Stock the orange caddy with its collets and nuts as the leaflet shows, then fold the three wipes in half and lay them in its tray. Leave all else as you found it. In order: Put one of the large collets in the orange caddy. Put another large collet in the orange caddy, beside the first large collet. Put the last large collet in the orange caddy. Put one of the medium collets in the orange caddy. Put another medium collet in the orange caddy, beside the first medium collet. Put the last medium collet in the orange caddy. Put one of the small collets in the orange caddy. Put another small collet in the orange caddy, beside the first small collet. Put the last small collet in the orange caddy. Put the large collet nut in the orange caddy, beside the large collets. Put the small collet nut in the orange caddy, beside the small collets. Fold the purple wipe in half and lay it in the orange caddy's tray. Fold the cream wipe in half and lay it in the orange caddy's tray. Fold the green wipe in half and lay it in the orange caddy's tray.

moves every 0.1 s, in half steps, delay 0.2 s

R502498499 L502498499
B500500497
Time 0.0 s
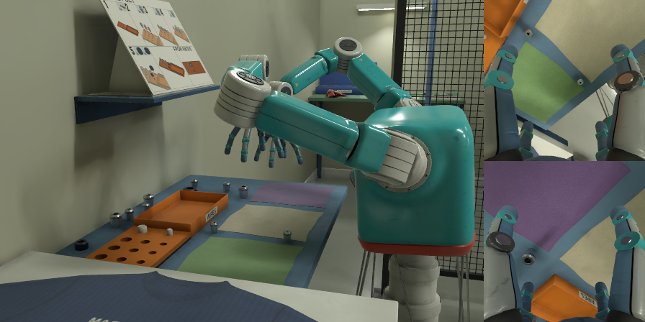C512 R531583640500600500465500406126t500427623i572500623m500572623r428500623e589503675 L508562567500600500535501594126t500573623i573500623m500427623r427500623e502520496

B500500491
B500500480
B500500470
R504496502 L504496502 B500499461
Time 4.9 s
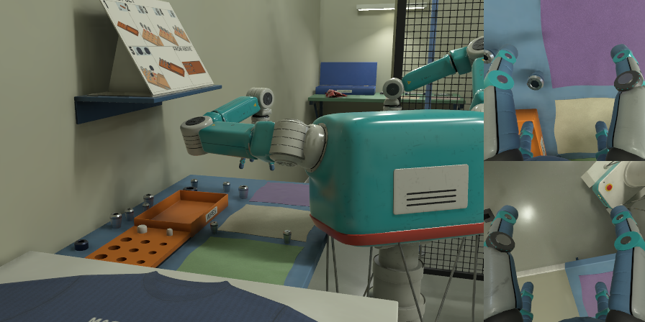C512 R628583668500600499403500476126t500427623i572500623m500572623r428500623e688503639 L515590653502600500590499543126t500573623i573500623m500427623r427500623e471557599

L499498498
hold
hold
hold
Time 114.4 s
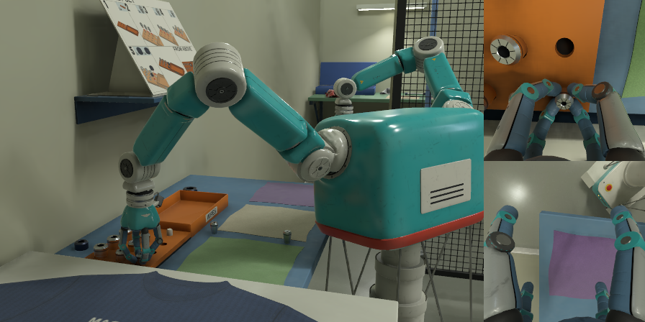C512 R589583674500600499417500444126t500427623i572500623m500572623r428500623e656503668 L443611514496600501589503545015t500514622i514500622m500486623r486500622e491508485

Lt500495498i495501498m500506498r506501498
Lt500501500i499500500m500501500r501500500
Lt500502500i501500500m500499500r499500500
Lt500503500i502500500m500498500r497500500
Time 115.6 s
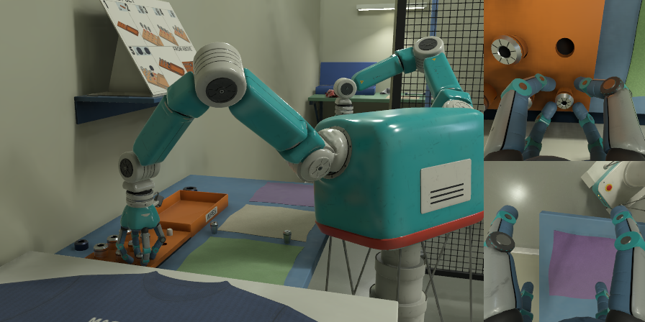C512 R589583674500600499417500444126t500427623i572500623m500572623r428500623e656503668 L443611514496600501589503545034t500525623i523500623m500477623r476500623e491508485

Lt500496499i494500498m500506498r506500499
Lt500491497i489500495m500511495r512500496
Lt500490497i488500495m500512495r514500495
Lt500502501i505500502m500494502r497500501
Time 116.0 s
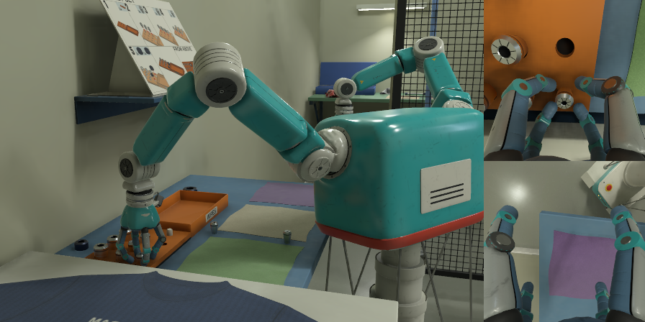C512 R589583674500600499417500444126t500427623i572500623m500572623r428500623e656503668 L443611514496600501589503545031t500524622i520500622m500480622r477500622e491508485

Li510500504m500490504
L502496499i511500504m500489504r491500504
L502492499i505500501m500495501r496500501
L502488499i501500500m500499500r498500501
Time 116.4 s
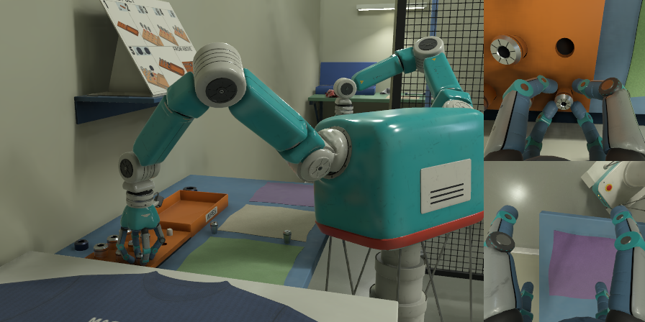C512 R589583674500600499417500444126t500427623i572500623m500572623r428500623e656503668 L443611514496600501589503545031t500522622i522500623m500478623r478500622e491508485

L499480498
L501472502
L505464508
L515466519499500498500
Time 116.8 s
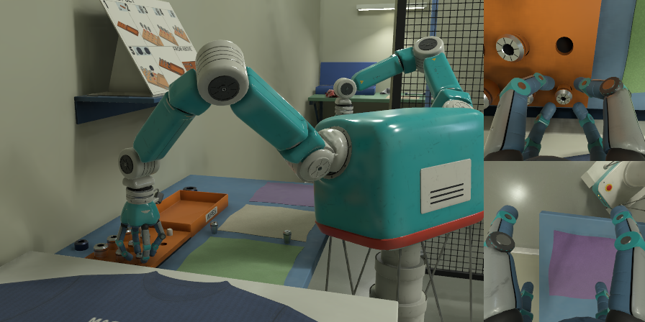C512 R589583674500600499417500444126t500427623i572500623m500572623r428500623e656503668 L443608514496600501589503545035t500524623i525500623m500475623r475500623e492507485

L524480534
L536494548501500497500
L541498557
L543498560
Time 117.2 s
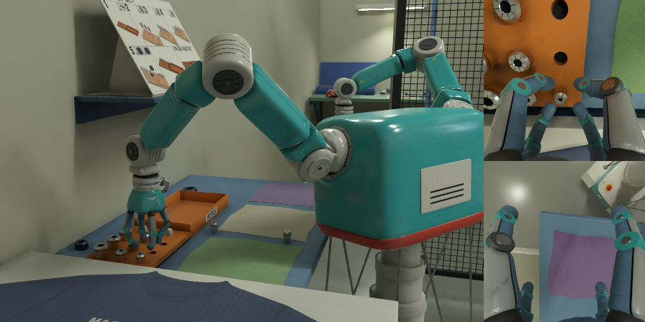C512 R589583674500600499417500444126t500427623i572500623m500572623r428500623e656503668 L448603519496600501589503545035t500524623i525500623m500475623r475500623e495504486

L544498562
L544498562499500498500
L543498560
L543498560501500497500
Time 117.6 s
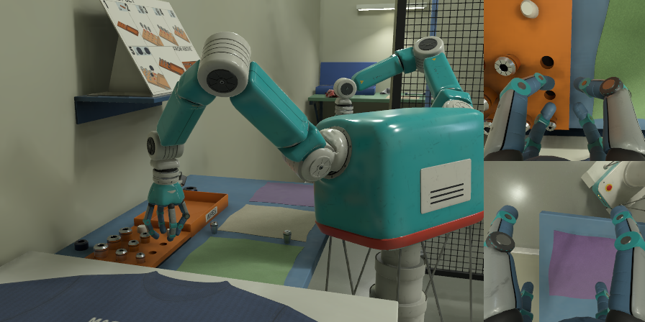C512 R589583674500600499417500444126t500427623i572500623m500572623r428500623e656503668 L457603533497600501589502545035t500524623i525500623m500475623r475500623e494504488

L544498562
L543498560
L543498560499500498500
L543500560
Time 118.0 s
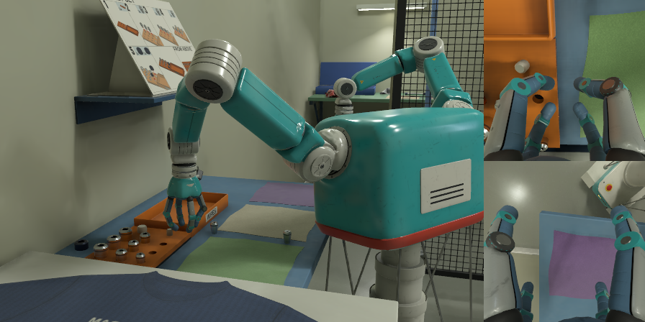C512 R589583674500600499417500444126t500427623i572500623m500572623r428500623e656503668 L466603547498600500589501545035t500524623i525500623m500475623r475500623e488507491

L539502558
L535502551502500499500
L528502544
L524504537
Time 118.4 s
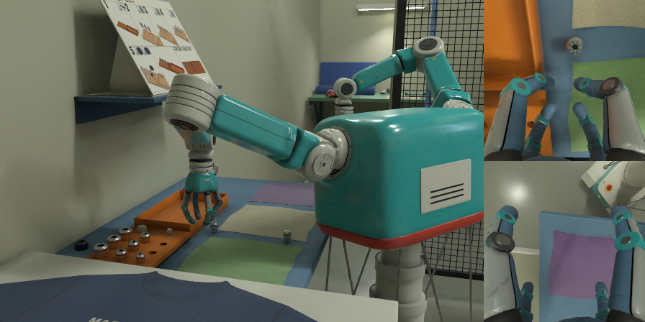C512 R589583674500600499417500444126t500427623i572500623m500572623r428500623e656503668 L476604560499600500589501545035t500524623i525500623m500475623r475500623e477522492

L521504529
L517502523499500498500
L511500514
L507500507
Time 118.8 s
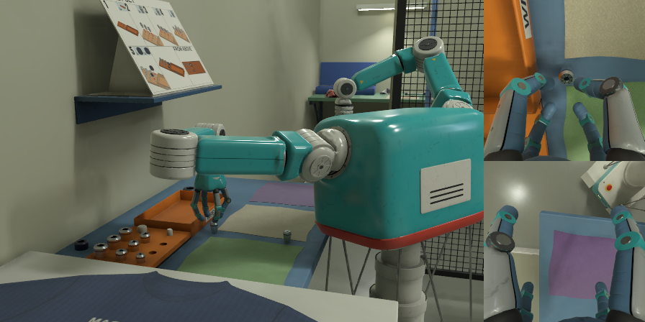C512 R589583674500600499417500444126t500427623i572500623m500572623r428500623e656503668 L481605567500600500589500545035t500524623i525500623m500475623r475500623e467548496

hold
hold
L500498500
L500502500
L501508502
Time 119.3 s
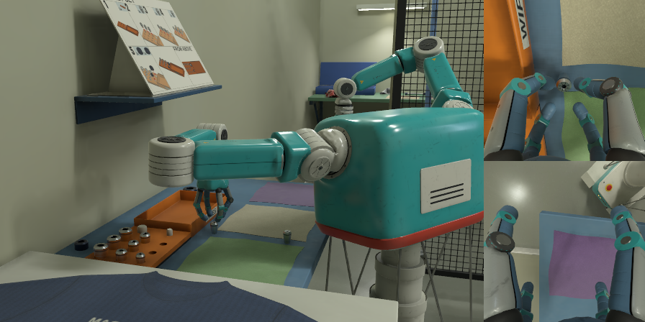C512 R589583674500600499417500444126t500427623i572500623m500572623r428500623e656503668 L482605569500600500589500545035t500524623i525500623m500475623r475500623e465552499

L501512502
L501514502
L500518500
L500518500
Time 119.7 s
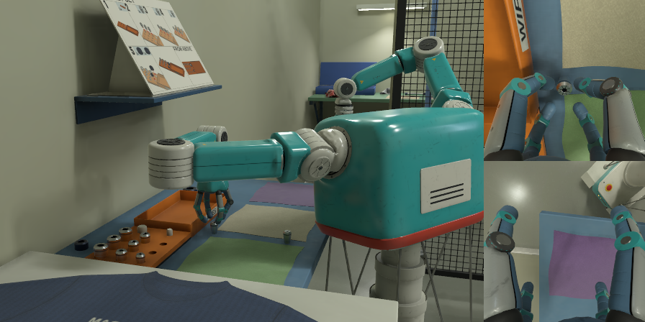C512 R589583674500600499417500444126t500427623i572500623m500572623r428500623e656503668 L482608570500600500589500545035t500524623i525500623m500475623r475500623e465554499

L502514499
L502508499
L502504499
hold
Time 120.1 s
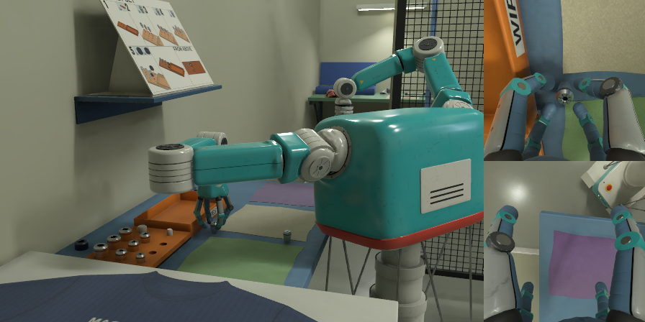C512 R589583674500600499417500444126t500427623i572500623m500572623r428500623e656503668 L482611570500600500589500545035t500524623i525500623m500475623r475500623e465556499

hold
Lt500496500i496500500m500504500r505500500
Lt500489500i488500500m500512500r513500500
Lt500489500i488500500m500512500r513500500
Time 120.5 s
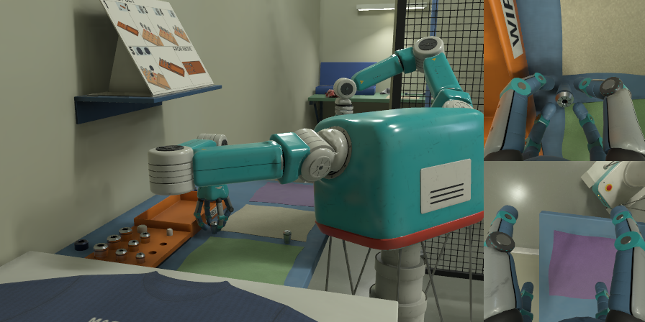C512 R589583674500600499417500444126t500427623i572500623m500572623r428500623e656503668 L482612570500600500589500545035t500524623i524500623m500476623r475500623e465557499

Lt500498500i497500499m500504499r504500499
Lt500495498i492500496m500508496r509500496
Lt500492495i488500493m500513493r512500493
Lt500491496i486500494m500513494r514500493
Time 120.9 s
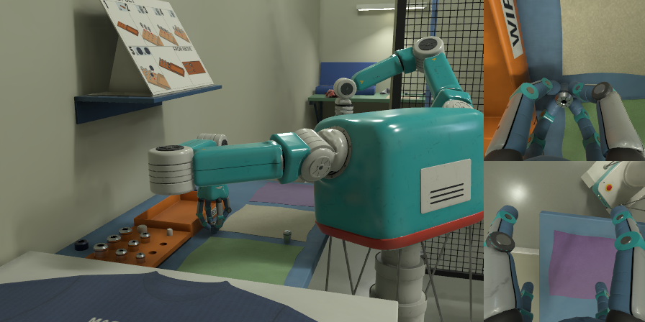C512 R589583674500600499417500444126t500427623i572500623m500572623r428500623e656503668 L482612570500600500589500545019t500516623i516500623m500484623r485500624e465557499

hold
Li488500494m500512494
hold
hold
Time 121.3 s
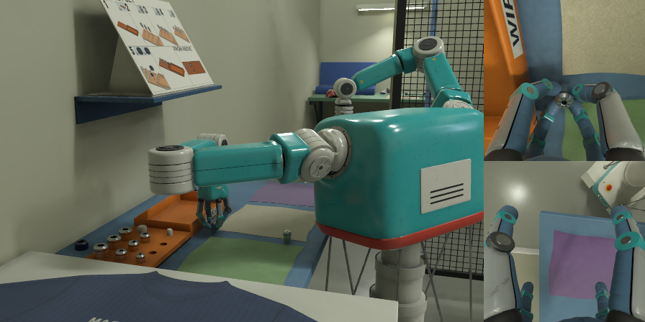C512 R589583674500600499417500444126t500427623i572500623m500572623r428500623e656503668 L482612570500600500589500545015t500514622i515500623m500486622r486500623e465557499

hold
hold
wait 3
L502494499
L502488499
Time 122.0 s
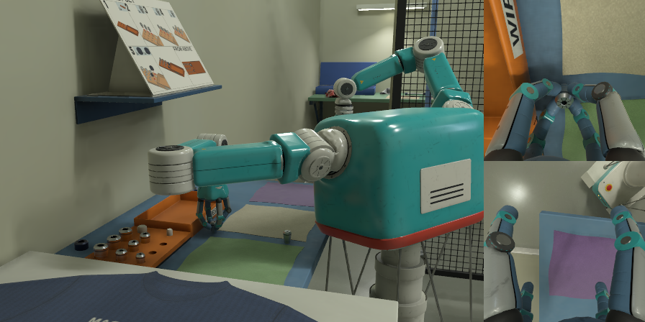C512 R589583674500600499417500444126t500427623i572500623m500572623r428500623e656503668 L482612570500600500589500545015t500514622i514500622m500486622r486500623e465557499

L499480498
L500474496
L498464494
L495460489
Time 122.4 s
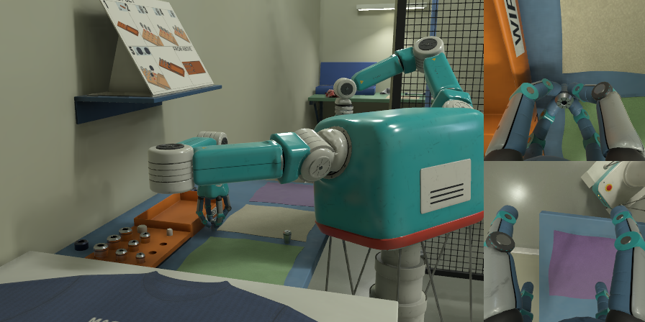C512 R589583674500600499417500444126t500427623i572500623m500572623r428500623e656503668 L482610570500600500589500545015t500514622i514500622m500486622r486500623e465555499

L486468474
L477478456
L476488451
L479494459e563342498
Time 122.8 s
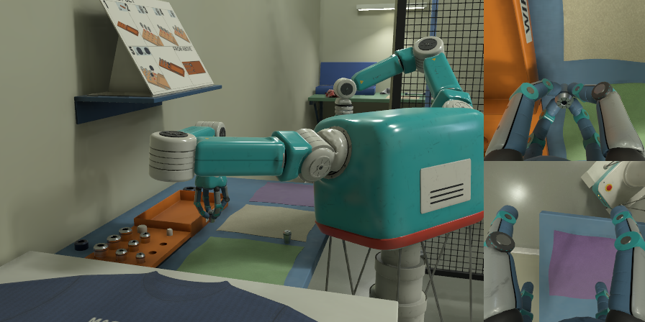C512 R588583674500600499417500444126t500427623i572500623m500572623r428500623e656503668 L480603567500600500589500545015t500514622i514500622m500486622r486500623e467547496

L477496460
L466496450
L460496440
L458496441
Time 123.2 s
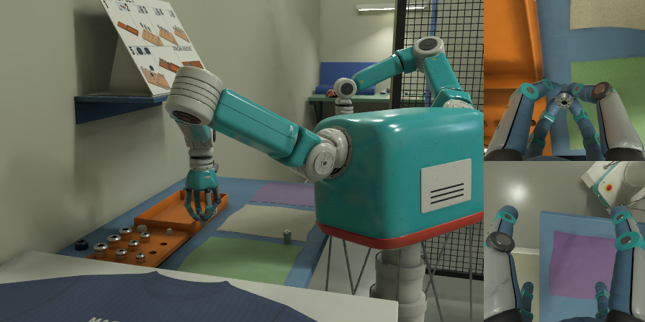C512 R588583674500600499417500444126t500427623i572500623m500572623r428500623e655503668 L473602556500600500589500545015t500514622i514500622m500486622r486500623e483512493

L454498442
L448500445
L449498450
L450498456
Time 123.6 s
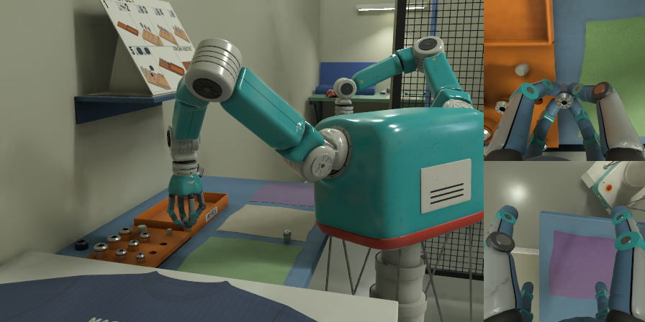C512 R589583674500600499417500444126t500427623i572500623m500572623r428500623e655503668 L465602545500600500589500545015t500514622i514500622m500486622r486500623e489506491

L453500459
L462502463498500501500
L470502464
L481502470
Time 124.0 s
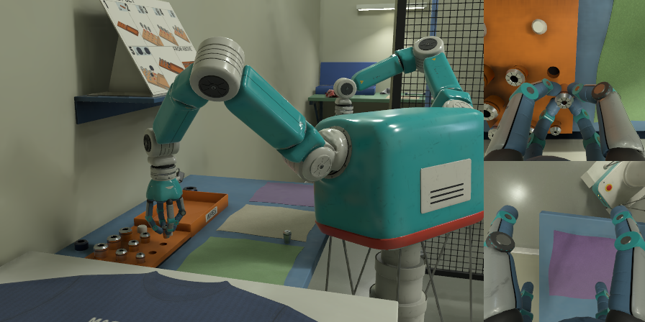C512 R589583674500600499417500444126t500427623i572500623m500572623r428500623e656502668 L454602535500600500589500545015t500514622i514500622m500486622r486500623e490506489

L487502475
L492500484
L496500490
L498498494
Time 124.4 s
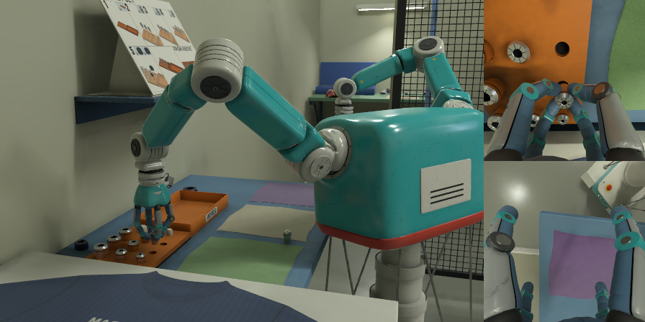C512 R589583674500600499417500444126t500427623i572500623m500572623r428500623e656502668 L448603528500600500589500545015t500514622i514500622m500486622r486500623e490506488

hold
hold
hold
hold
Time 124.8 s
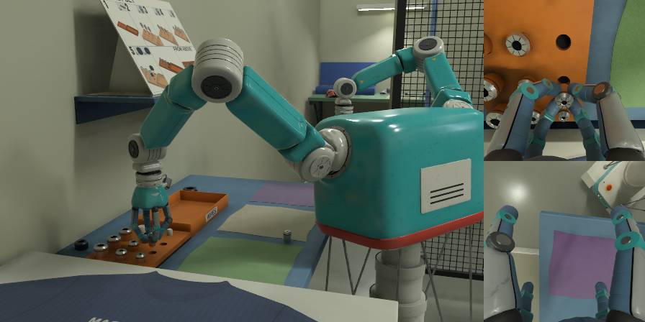C512 R589583674500600499417500444126t500427623i572500623m500572623r428500623e656502668 L448604527500600500589500545015t500514622i514500622m500486622r486500623e490506488

L500500500
L500504500
L500506500
L500508500
L502508499
L502508499
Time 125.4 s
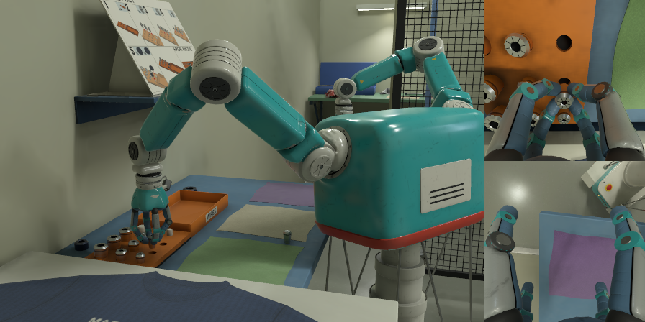C512 R589583674500600499417500444126t500427623i572500623m500572623r428500623e656502668 L448605527500600500589500545015t500514622i514500622m500486622r486500623e490507488

L502508499
L500508500
L500508500
L502508499
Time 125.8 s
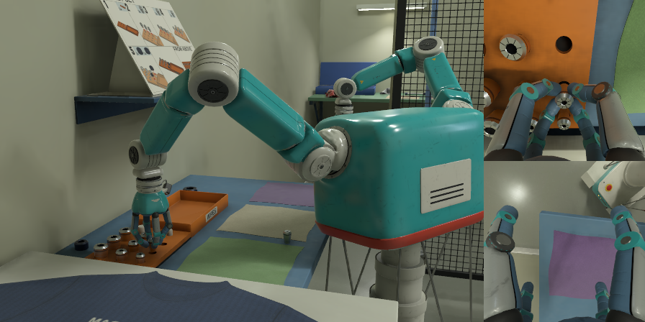C512 R589583674500600499417500444126t500427623i572500623m500572623r428500623e656502668 L448608527500600500589500545015t500514622i514500622m500486622r486500623e488508489

L501508497
L501508497
L500508500
L500508500
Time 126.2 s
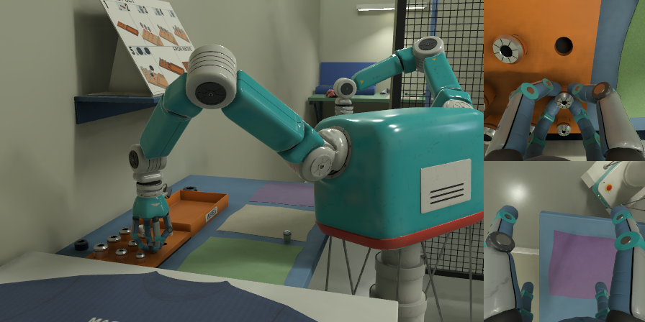C512 R589583674500600499417500444126t500427623i572500623m500572623r428500623e656502668 L448610527500600500589500545015t500514622i514500622m500486622r486500623e487509489

L500504500
L502496499
hold
hold
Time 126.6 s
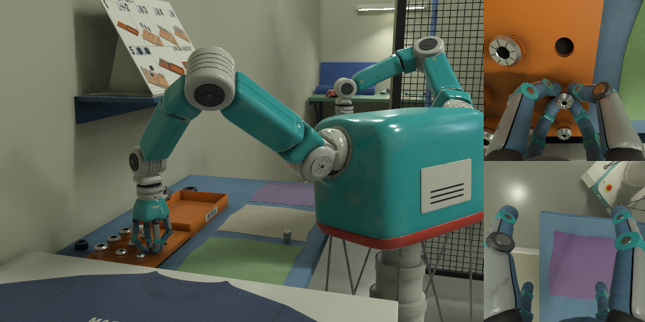C512 R589583674500600499417500444126t500427623i572500623m500572623r428500623e656502668 L448611527500600499589500545015t500514622i514500622m500486622r486500623e486510489

hold
Lt500492496i488499494m499512495r512499494
Li488499494m499511495r512499494
Lt500495497i492500496m499508496r508500496
Lt500499499i498500499m500502499r502500499
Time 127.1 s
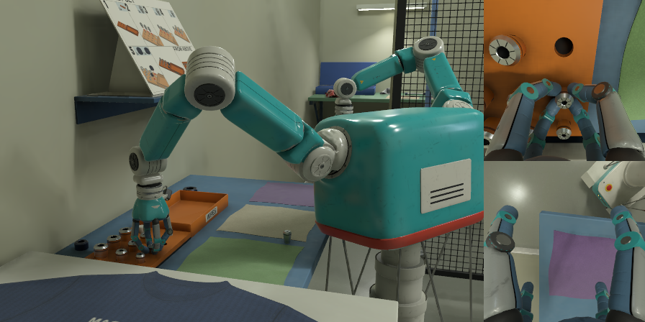C512 R589583674500600499417500444126t500427623i572500623m500572623r428500623e656502668 L448611527500600500589500545015t500514622i514500622m500486622r486500623e487510489

Lt500501500i501500500m500499500r499500500
Lt500502500i502500500m500498500r498500500
Lt500503500i503500500m500497500r497500500
Lt500506500i505500500m500495500r494500500
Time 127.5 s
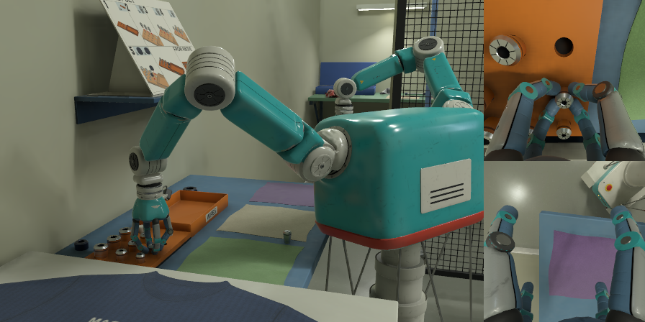C512 R589583674500600499417500444126t500427623i572500623m500572623r428500623e656502668 L448611527500600500589500545019t500516623i517500623m500483623r484500623e487510489

Lt500506500i506500500m500494500r493500500
Lm500495500r494500500
Lt500503500
hold
Li501500500m500499500
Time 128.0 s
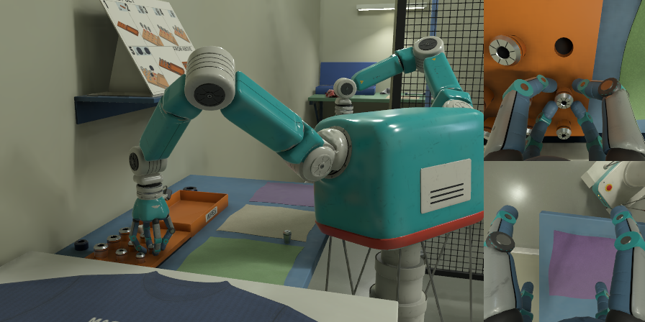C512 R589583674500600499417500444126t500427623i572500623m500572623r428500623e656502668 L448611527500600500589500545030t500522623i522500623m500478623r478500623e487510489

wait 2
L500494500i501500500m500499500r499500500
L500490500
L501480497
L502472499
L506464506
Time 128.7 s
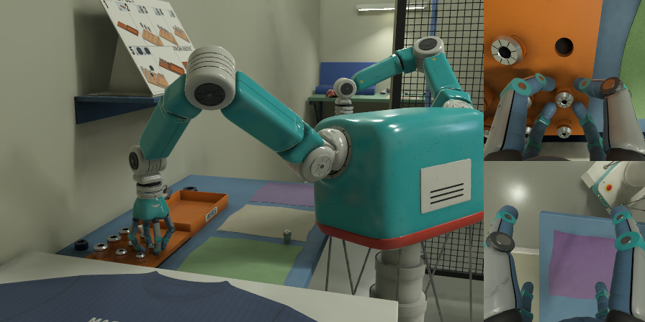C512 R589583674500600499417500444126t500427623i572500623m500572623r428500623e656502668 L448610527500600500589500545034t500524623i524500623m500476623r476500623e488509489

L514464515
L527478531
L536490546
L543496553
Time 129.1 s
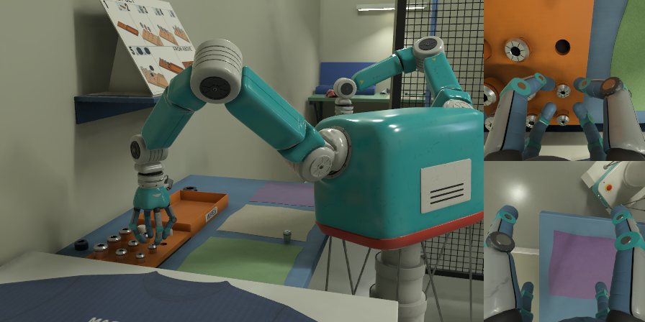C512 R589583674500600499417500444126t500427623i572500623m500572623r428500623e656502668 L450603529500600500589500545034t500524623i524500623m500476623r476500623e490506489

L548498557
L549498559
L548498560
L549498559502500499500
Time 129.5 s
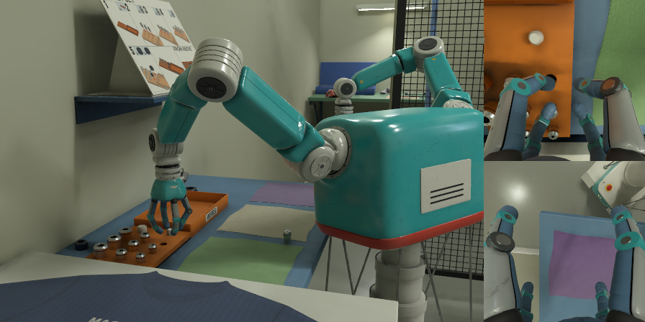C512 R589583674500600499417500444126t500427623i572500623m500572623r428500623e656502668 L458603540500600499589500545034t500524623i524500623m500476623r476500623e489507490

L549496559
L549496559
L548498557
L542498551e431652499
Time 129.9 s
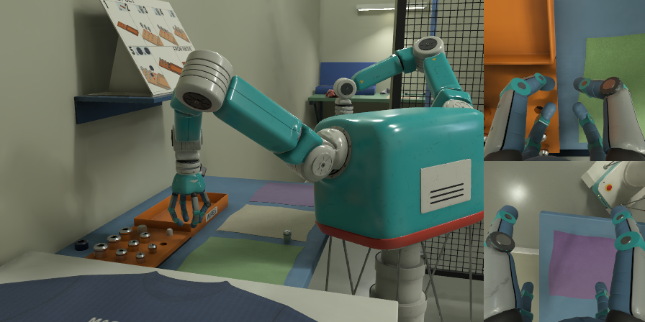C512 R589583674500600499417500444126t500427623i572500623m500572623r428500623e656502668 L469603553500600500589500545034t500524623i524500623m500476623r476500623e482513492

L537496547e439656520
L539496551e450632548
L545498556
L546498558
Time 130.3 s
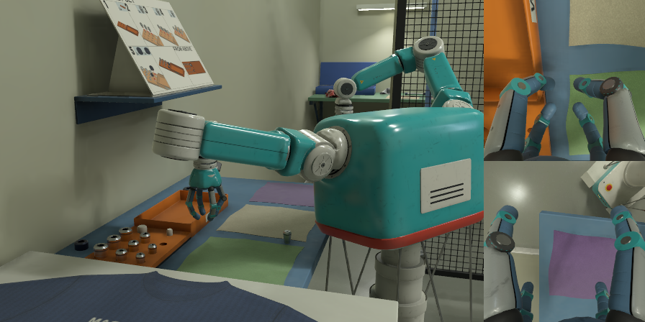C512 R588583674500600500417500444126t500427623i572500623m500572623r428500623e656503668 L478603565500600500589500545034t500524623i524500623m500476623r476500623e469541493

L544498555
L540496548
L536496541
L529498534e493506552
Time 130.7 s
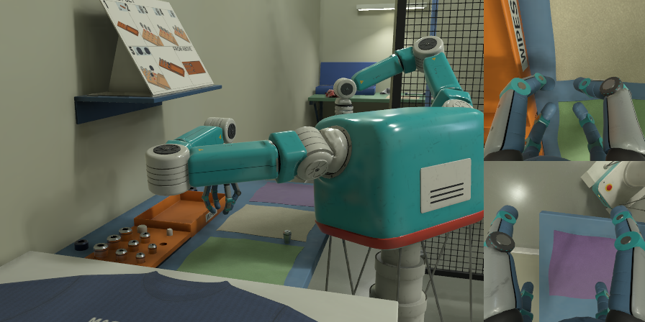C512 R589583674500600499417500444126t500427623i572500623m500572623r428500623e656502668 L488603577500600500589500545034t500524623i524500623m500476623r476500623e462560511

L523498525e495492537
L516496518
L512496511
L506498506
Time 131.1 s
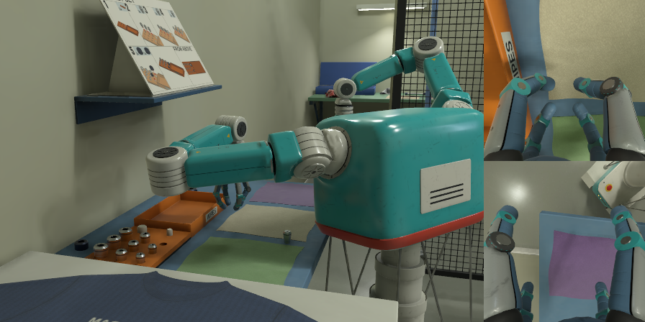C512 R589583674500600499417500444126t500427623i572500623m500572623r428500623e656503668 L494602585500600500589500545034t500524623i524500623m500476623r476500623e460563523

hold
L502498499
hold
hold
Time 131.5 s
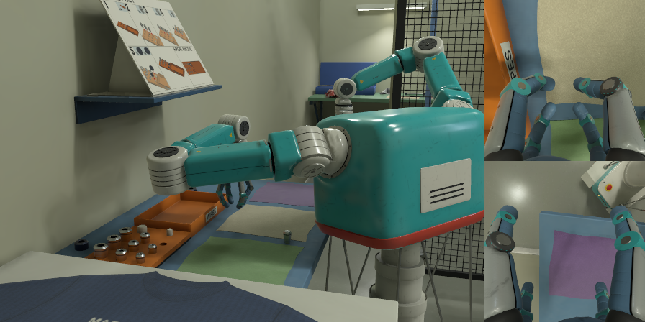C512 R589583674500600499417500444126t500427623i572500623m500572623r428500623e655502668 L496602587500600500589500545034t500524623i524500623m500476623r476500623e460563526

B496500500
B486500500
B472500500
B459500501
B449500501
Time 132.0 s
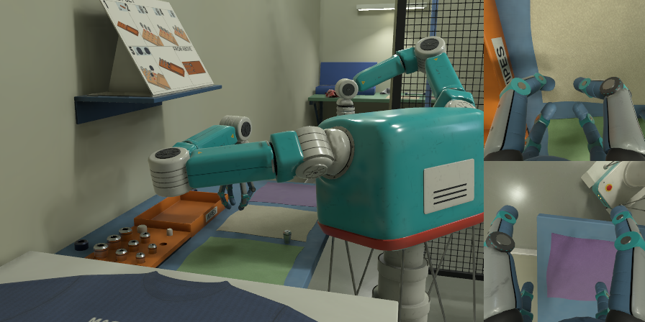C512 R591584671500600499417500444126t500427623i572500623m500572623r428500623e657502666 L498603584500600500589500545034t500524623i524500623m500476623r476500623e462563523

B444500501
B445500501
B449500501
B457500502
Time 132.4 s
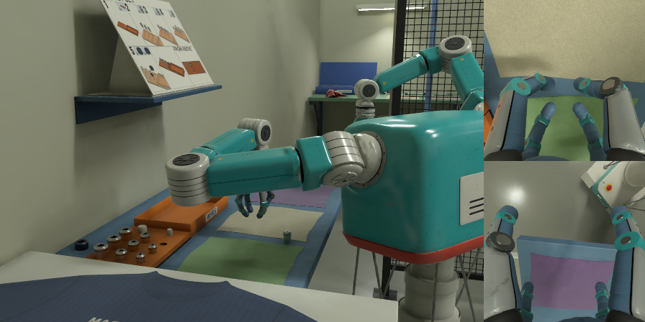C512 R603583651500600500417500444126t500427623i572500623m500572623r428500623e669502648 L511602564500600500589500545034t500524623i524500623m500476623r476500623e474563506

B470500502
B484500502
hold
hold
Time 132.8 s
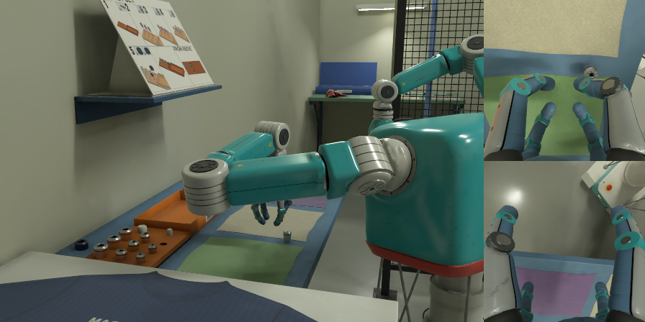C512 R612583638500600500417500444126t500427623i572500623m500572623r428500623e678502633 L520602551500600500589500545034t500524623i524500623m500476623r476500623e484563491

hold
hold
hold
hold
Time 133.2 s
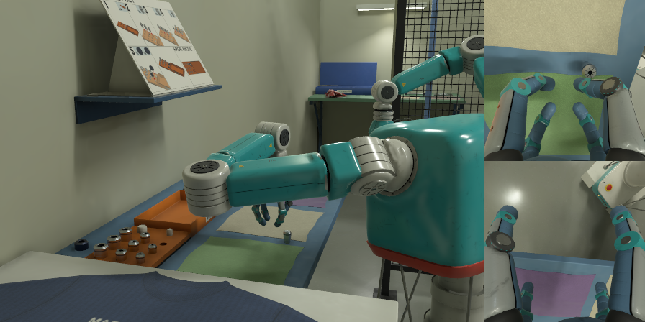C512 R612583638500600499417500444126t500427623i572500623m500572623r428500623e679502632 L520602550500600500589500545034t500524623i524500623m500476623r476500623e484563489

L504498500 B500500500
L507498500
L512500500
L517502501e499494510
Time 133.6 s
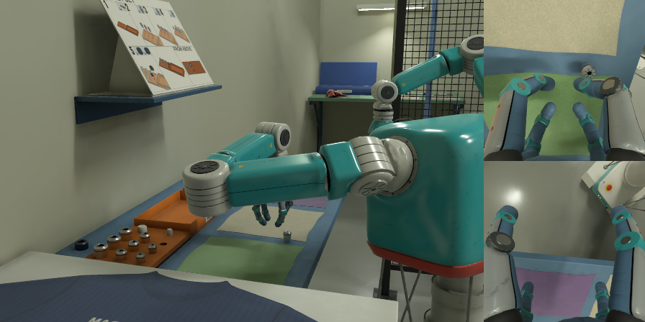C512 R612583638500600499417500444126t500427623i572500623m500572623r428500623e679502632 L520602551500600500589500545034t500524623i524500623m500476623r476500623e484564490

L523504502e499486517
L528506503e500496522
L531510504
L531516504
